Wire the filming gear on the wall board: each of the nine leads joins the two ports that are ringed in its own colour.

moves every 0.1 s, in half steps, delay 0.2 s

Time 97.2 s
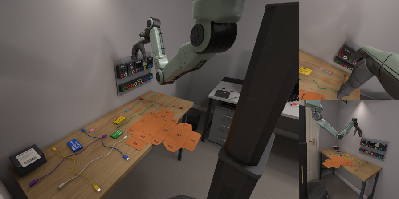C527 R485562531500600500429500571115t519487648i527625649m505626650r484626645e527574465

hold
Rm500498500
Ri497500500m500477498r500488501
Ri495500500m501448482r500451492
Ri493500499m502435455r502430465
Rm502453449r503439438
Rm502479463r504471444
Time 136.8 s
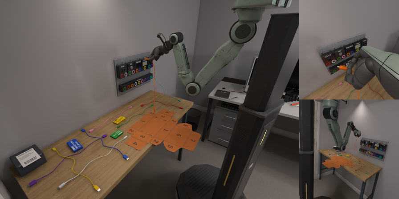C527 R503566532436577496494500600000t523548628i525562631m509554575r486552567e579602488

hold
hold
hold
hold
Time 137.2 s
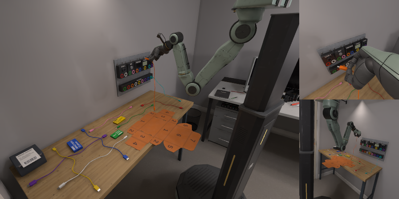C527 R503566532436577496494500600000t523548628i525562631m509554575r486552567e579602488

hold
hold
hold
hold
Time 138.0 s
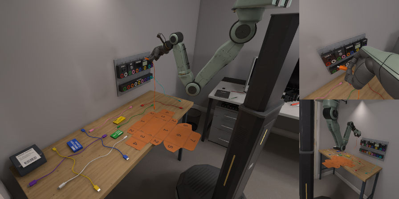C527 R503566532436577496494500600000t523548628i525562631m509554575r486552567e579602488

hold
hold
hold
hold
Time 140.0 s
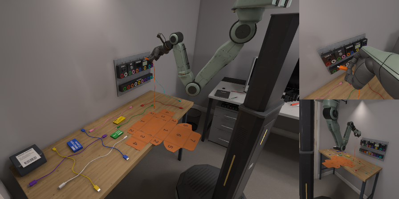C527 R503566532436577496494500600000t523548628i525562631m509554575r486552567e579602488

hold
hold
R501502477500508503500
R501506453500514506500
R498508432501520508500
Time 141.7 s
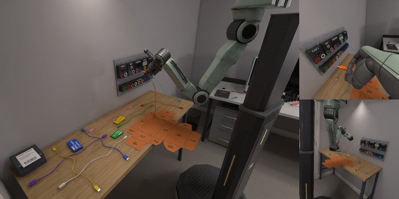C527 R496588512443577529546500589000t523549628i525562631m509554575r486552567e580606466

R479550561492508485500
R482550564492508488500
R483550565495508490500
R485552563497508492500
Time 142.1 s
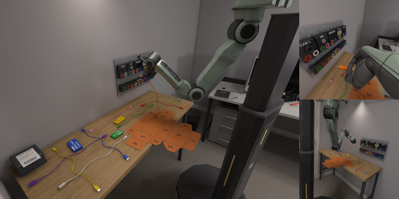C527 R492599526454584527552500586000t523549628i525562631m509554575r486552567e575603472

R486552562497510495500
R487552560497510497500
R487554560497508497500
R489554562498508499500
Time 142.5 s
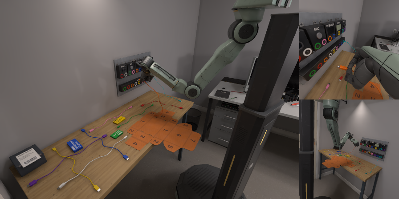C527 R489611540461587528558500581000t523549628i525562631m509554575r486552567e572601478

R489554562498510499500
R489554562498510499500
R487552560498508499500
R484548558498508499500
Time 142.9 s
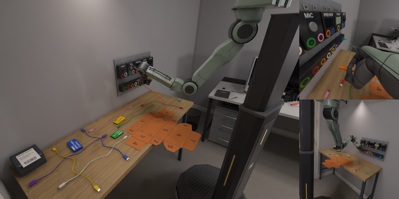C527 R487624554464589530564500577000t523549628i525562631m509554575r486552567e569597484

R474538554500506500500
R466526545500504500500
R466516534
R474506520
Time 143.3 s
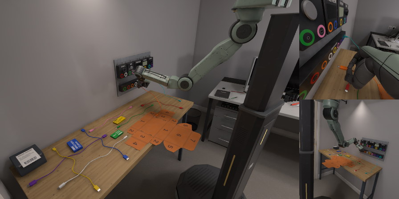C527 R482633565467589531568500573000t523549628i525562631m509554575r486552567e562590490

R488500508
Rt504527481i507473478
Rt503524484i506476482m500501499r500501499
Rt503520487i505480485m500501497r500501498
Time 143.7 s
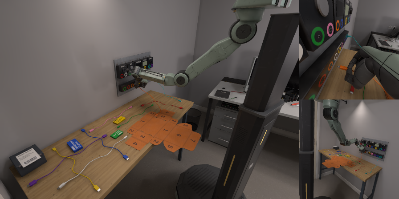C527 R478634568467589531568500573000t523549628i525562631m509554575r486552567e559587492

Rt502516490i504483488
Rt501514492i503485490m500500499
R500500500m500499501r500500501
Rm500499502
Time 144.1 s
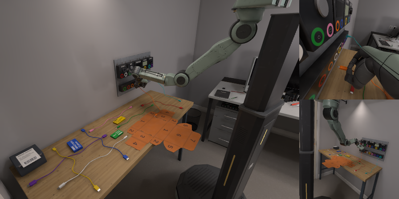C527 R478634568467589531568500573000t523548629i525562631m509555573r486552565e559587492

hold
Rr500500501
Rm500500501
hold
R499502502
R495506506
R491510511
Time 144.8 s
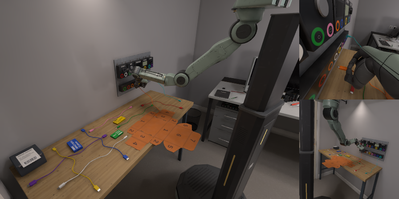C527 R478634568467589531568500574000t524548629i526562631m509554575r486552567e558587492

R490510512
R490510512
R488504511
R486500509
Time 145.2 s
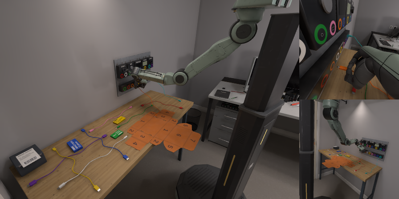C527 R476636570467589531568500573000t524548629i526562631m509554575r486552567e556584494

R488498508
R489498506
R490492502
R489486498
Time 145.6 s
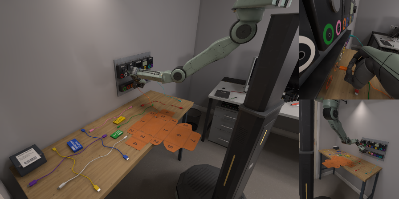C527 R473636572467589531568500573000t524548629i526562631m509554575r486552567e553580496

R486488501t501517490i503483488
R486494507t502520487i504480485
R484498510t503522485i505478483
R481498513t503525482i505476480
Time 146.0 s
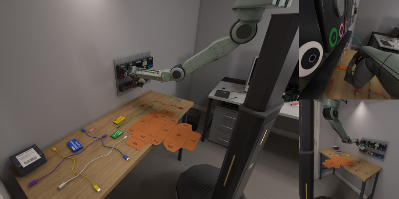C527 R472635572467589531568500573000t524548629i525562631m509554575r486552567e551577496

R481496513t504527480i507473478
R480496514t504529479i507472476
hold
hold
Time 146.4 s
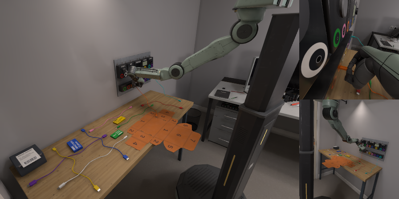C527 R471635573467589531568500573000t523549628i525562631m509554575r486552567e549574497

R490498505t504527480i507473478m500500501r500499501
R500498500500500500500t502515489i504485487m500499504r500498504
R503500497t500496499i500506497m500497509r500499506
R504496495t499484500i498518499m499499509r500498508
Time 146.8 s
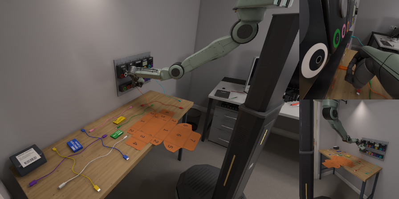C527 R471635573467589531568500573000t523549628i525562631m509554576r486552567e550576497

R514482491500498500500t499482501i498519500r500499507
R523470483500494500500t499484502m500500503r500499506
R530474478498488499500t499494501i499504501m500500505r500499504
R532484478498482499500t500499500m500500504
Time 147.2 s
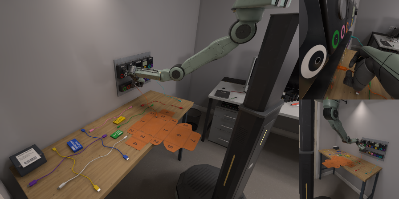C527 R472632571467589530567500574013t522534628i523580630m508553585r486549576e554582495

R535488478498478499500t500502499
R535488478500476497500i500499500
R538488475500474497500t500501500
R545486470498470499500
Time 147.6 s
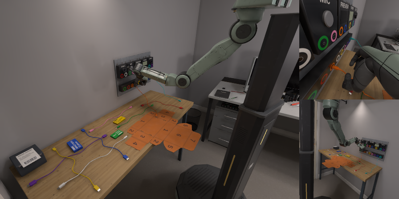C527 R480628566464590524556500583016t522531629i523581631m508552589r486549579e566593490

R550484467497468497500
R554486468498464496500
R564492469498456496500
R572502472498448496500
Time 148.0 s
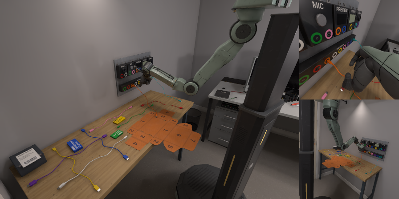C527 R490625559461591514535500594016t522532629i523581631m508552589r486549579e581604486

R575516483500444494500
R576526492500444494500
R573530495500444494500
R573530495501444493500
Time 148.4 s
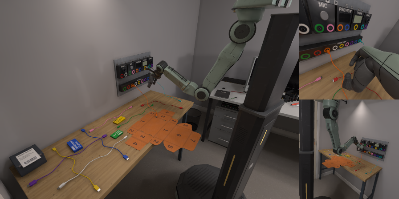C527 R506626553462593499496500600016t522532629i523581631m508552589r486549579e601612481

R571530495502446494500
R568530495502446494500
R568530495502446494500
R566532497501446496500
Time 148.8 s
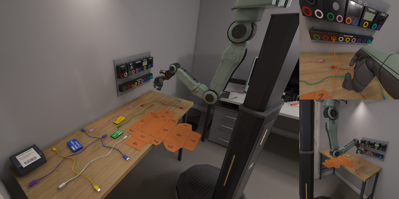C527 R522633551470594485455500589016t522532629i523581631m508552589r486549579e613614478

R565536498498444499500
R564540500499444502500
R561542503499444502500
R560542504494442500500
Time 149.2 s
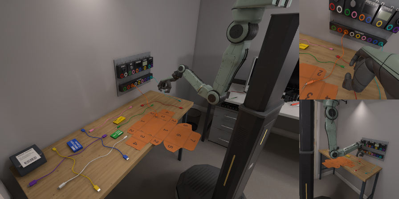C527 R537640550480595475422500563016t522532629i523581631m508552589r486549579e617614479

R559542506494442500500
R556544506494444500500
R556546506493444499500
R557544504491442498500
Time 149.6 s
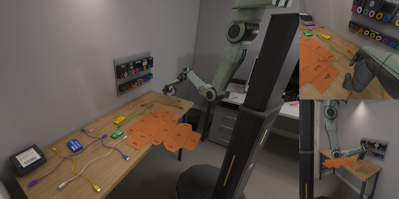C527 R551650551491594466403499524016t522532629i523581631m508552589r486549579e616612490

R556544503491442498500
R550542504494446498500
R533534502495452496500
R514528502497458497500
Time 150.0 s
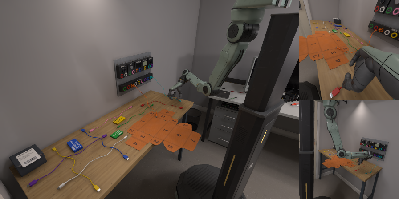C527 R564660551507592460402499481016t522532629i523581631m508552589r486549579e613607504

R503524500500462497500
R498522499500464497500
R497520500498464496500
R497520500497464497500
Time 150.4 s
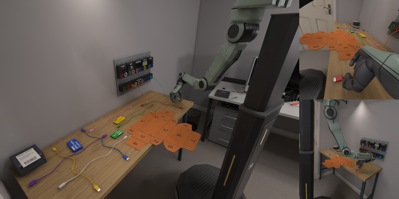C527 R568666552520591463413500451016t522532629i523581631m508552589r486549579e608602513

R497518500498470499500
R498516499501476498500
R500508497501486498500
hold
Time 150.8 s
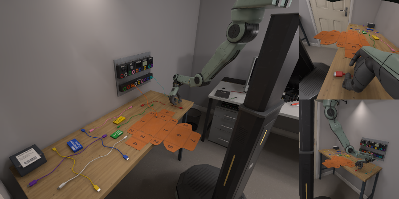C527 R568671552531589467428500431016t522532629i523581631m508552589r486549579e601597519

hold
hold
R499502502
Re498490506
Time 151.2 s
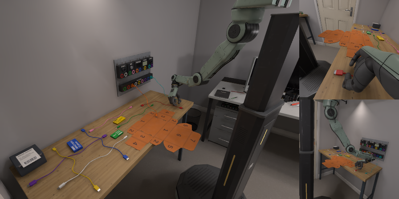C527 R568671552532589469430500428016t522532629i523581631m508552589r486549579e601597519

Re498478509
Re496470510
Re496470510
R500498500
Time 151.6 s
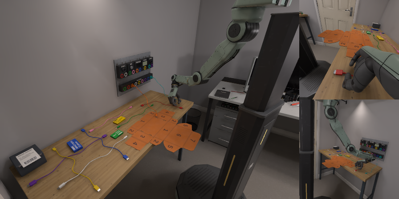C527 R568671552532589469430500428016t522532629i523581631m508552589r486549579e600592521

hold
hold
R500500500
hold
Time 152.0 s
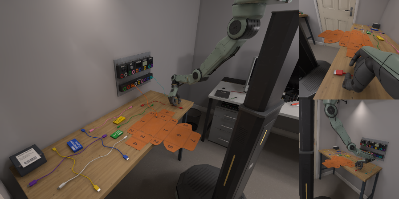C527 R568671552532589469430500428016t522532629i523581631m508552589r486549579e600591522

hold
R516508490499490502500
R530518481499480502500
R530524481500482500500
R522526487500486500500e500496497
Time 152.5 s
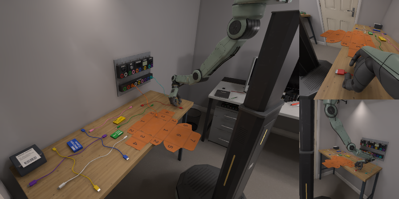C527 R571673550534590471436499423016t522532629i523581631m508552589r486549579e600592520

R512528492500492500500e495488509
R503526497
R500516500
R500510500
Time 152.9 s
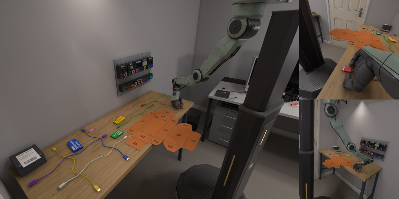C527 R575679548536589473441499419015t523532628i523581630m508552589r486549579e599590522

hold
hold
Rt498502501i500497501
Rt498504501i500496501
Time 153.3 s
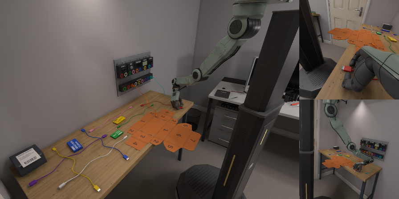C527 R574679548536590474441500419015t524532628i523580630m508552589r486549579e599590522

hold
Ri500496501
Rt498503500i500496500
Rt498503500i500496500
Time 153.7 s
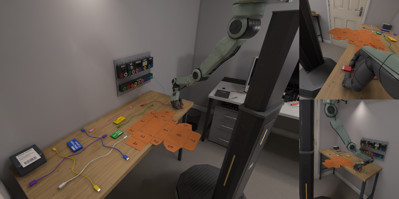C527 R574679548536590474441500419011t524534628i523577630m508552589r486549579e599590522

Rt498503500i500496500
Rt498503501i500496501
Rt498503501i500496501
Rt499504498i501496498m500500499
Rt500516493i503486492m500500497r500500497
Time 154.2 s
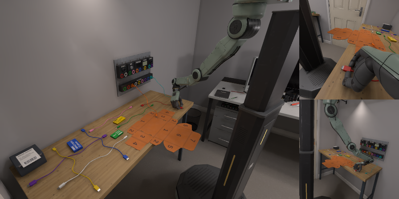C527 R574679548535590474441500419007t524537629i524573630m508552589r486549579e599590522

Rt502526486i505477485m500500496
Rt502528485i505475484m500500496r500500496
Rt502529484i505474483m500500496r500500497
Ri505473483m500500496r500500497
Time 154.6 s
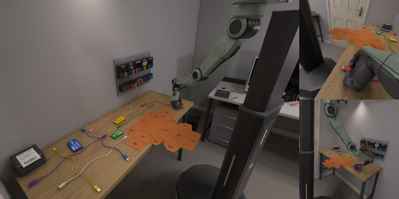C527 R574679548536590474441500419005t524538628i525572629m508552586r486549576e599590522

Rm500500496r500501497
Rt502529483m500500496r500501497
R498498499498502499500
R490478505497502497500i505473482m500500497r500501497
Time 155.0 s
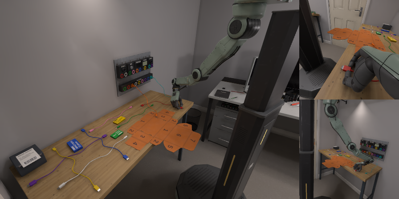C527 R574679548535590474441500419005t525538628i525572630m508553580r486549572e599590522

R483454514494510498500t502527484i505474482m500501497r500501497
R473438522494524498500t501524487i504477485m500500497r500501497
R471436525491536498500t501520489i504480488m500501497r500501497
R468440525491546498500t501518490i503482489m500501497r500501497
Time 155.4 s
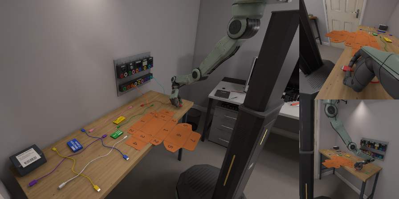C527 R570670551534588468434498425005t524539629i525572631m508553577r486551569e599589523

R468440525491554498500t502521489i505480487r500501498
R470436519493556499500t502523487i504477485m500501500r500501500
R474432517497554500500t503526485i503475482
R476430516498554499500t504529482i507473480
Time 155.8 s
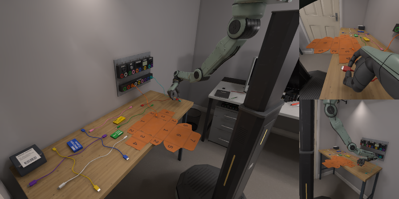C527 R563656556520585452411496456006t523539628i524572631m508554574r486552566e604591522

R475428513498554499500m500500501
R475426513498554499500i506473480
R475424513500554500500
R474422512500554500500
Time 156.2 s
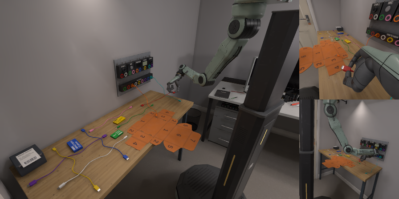C527 R556640559500585448400497495006t524539629i524572631m508554575r486552567e610598512

R475420510497554500500
R474418512497554500500
R473414513497552500500
R471410515496552502500
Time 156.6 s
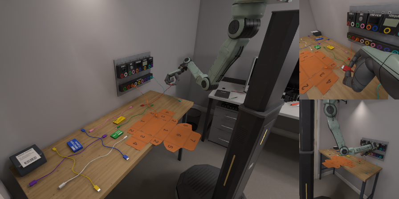C527 R550622562480585452406498535006t525539629i524572631m508554575r486552567e613602504

R471410515495550503500
R470410513495548503500
R468410515495548503500
R467410516493546505500
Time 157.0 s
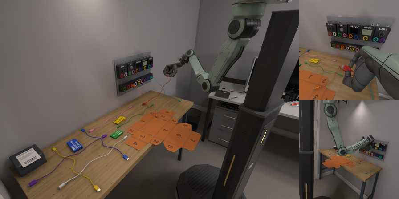C527 R542602565462583460427499568006t525539629i524572631m508554575r486552567e612603502

R467408516495544506500
R468410515496544507500
R468412515496544507500
R468416515498544506500
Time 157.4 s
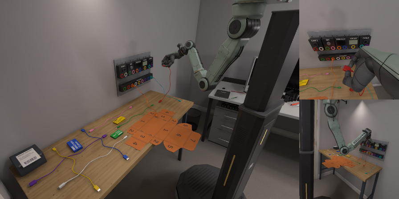C527 R535582569447580473454499589006t525539629i524572631m508554575r486552567e607601505

R471426512498538506500
R477444509498528506500
R486464507500518503500
R495484503502508501500
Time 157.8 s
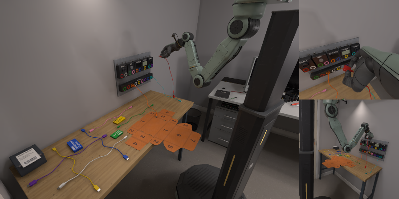C527 R528565573437577488481500598006t525539629i524572631m508554575r486552567e597596510

R500496500t501528483i506474482
Rt501524486i505477485m500500499r500500499
Rt500520489i504480488m500501497r500501498
Rt500516491i503484490
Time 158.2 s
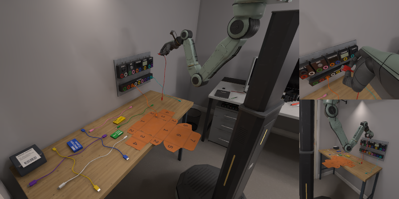C527 R528563573436577491485499599006t525539629i524572631m508554575r486552567e596596511

Rt499513493i502487492m500500499
R500498500m500499501r500500501
Re492504512
Re489510519
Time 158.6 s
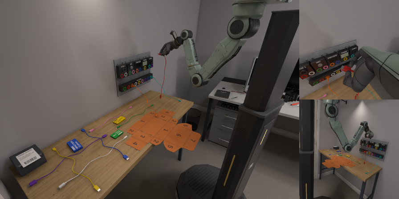C527 R527563573437577491485499599006t523538628i524572631m508555573r486553566e596595511

Rt502513494m500500502r500499501e485514524
Re483512525
Re482512527
R500498500e484512528
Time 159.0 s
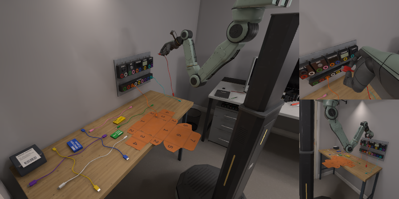C527 R527563573437577491485499599006t523538628i524572631m508554575r486552567e593599515

Re485512524
Re487510521
R500500500e490508518
R500502500e494506510
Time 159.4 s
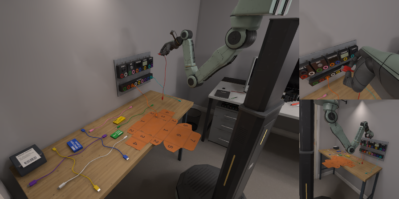C527 R527563573436577491485499599006t523538628i524572631m508554576r486552567e590601520

hold
hold
hold
hold
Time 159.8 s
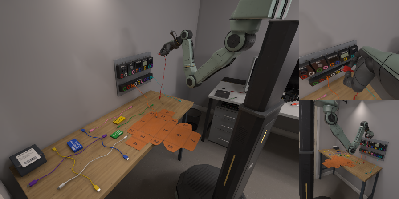C527 R527563573436577491485499599006t523538628i524572631m508554576r486552567e589602522

hold
hold
hold
hold
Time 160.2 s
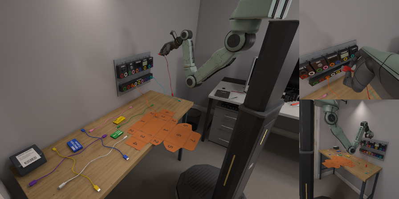C527 R527563573437577491485499599006t523538628i524572631m508554576r486552567e589602522

hold
hold
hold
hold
